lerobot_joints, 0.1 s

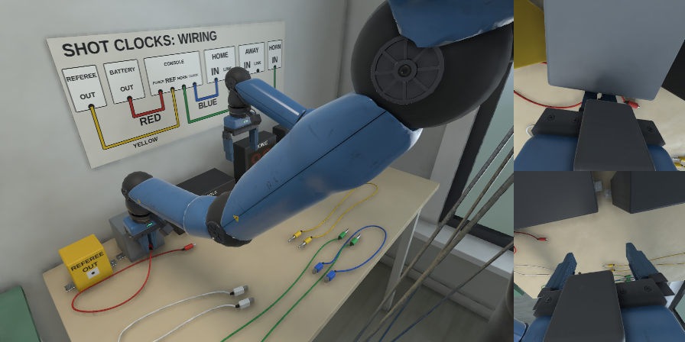R joints -16 43 72 0 -115 16, 636 -60 237, 0 0 -100, 0 -100 0, 94. L joints 7 34 53 1 -76 -7, 670 286 49, 20 0 -98, 0 -100 0, 12. Torso joints 735. Base. Camera -5 495 640, 63 -60 -49, -70 -71 -3
{"right_j1.pos": -15.6, "right_j2.pos": 42.9, "right_j3.pos": 72.4, "right_j4.pos": 0.0, "right_j5.pos": -115.2, "right_j6.pos": 15.6, "right_grip.pos": 100, "left_j1.pos": 7.3, "left_j2.pos": 34.2, "left_j3.pos": 53.2, "left_j4.pos": 1.4, "left_j5.pos": -75.9, "left_j6.pos": -7.4, "left_grip.pos": 13, "t1.pos": 734.9, "forward.pos": 0.0, "left.pos": 0.0, "turn_left.pos": 0.0}

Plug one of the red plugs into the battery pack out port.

{"right_j1.pos": -15.6, "right_j2.pos": 42.8, "right_j3.pos": 72.4, "right_j4.pos": 0.0, "right_j5.pos": -115.2, "right_j6.pos": 15.6, "right_grip.pos": 100, "left_j1.pos": 7.3, "left_j2.pos": 34.1, "left_j3.pos": 53.4, "left_j4.pos": 1.5, "left_j5.pos": -75.7, "left_j6.pos": -7.5, "left_grip.pos": 30, "t1.pos": 734.9, "forward.pos": 0.0, "left.pos": 0.0, "turn_left.pos": 0.0}
